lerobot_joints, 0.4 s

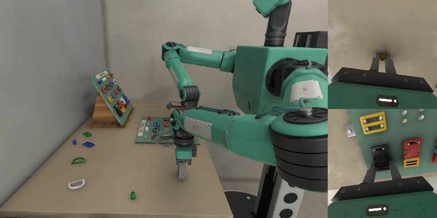R joints 99 14 -117 123 -96 65 -72, 379 -5 24, 0 0 -100, 0 -100 0, 37. L joints 84 62 -104 128 75 -77 68, 427 268 14, 0 0 -100, 0 -100 0, 16. Torso joints 581. Base. Camera 493 850 453, 0 -95 -33, -100 -1 2
{"right_j1.pos": 98.8, "right_j2.pos": 14.2, "right_j3.pos": -116.5, "right_j4.pos": 122.7, "right_j5.pos": -96.1, "right_j6.pos": 64.8, "right_j7.pos": -72.3, "right_grip.pos": 34, "left_j1.pos": 83.8, "left_j2.pos": 62.0, "left_j3.pos": -104.0, "left_j4.pos": 128.4, "left_j5.pos": 75.2, "left_j6.pos": -76.7, "left_j7.pos": 68.2, "left_grip.pos": 14, "t1.pos": 580.7, "forward.pos": 0.0, "left.pos": 0.0, "turn_left.pos": 0.0}

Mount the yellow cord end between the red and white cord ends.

{"right_j1.pos": 98.7, "right_j2.pos": 14.1, "right_j3.pos": -116.6, "right_j4.pos": 123.0, "right_j5.pos": -96.2, "right_j6.pos": 64.9, "right_j7.pos": -71.9, "right_grip.pos": 43, "left_j1.pos": 83.8, "left_j2.pos": 62.0, "left_j3.pos": -104.0, "left_j4.pos": 128.3, "left_j5.pos": 75.2, "left_j6.pos": -76.7, "left_j7.pos": 68.2, "left_grip.pos": 0, "t1.pos": 580.7, "forward.pos": -0.6, "left.pos": 0.0, "turn_left.pos": 0.0}
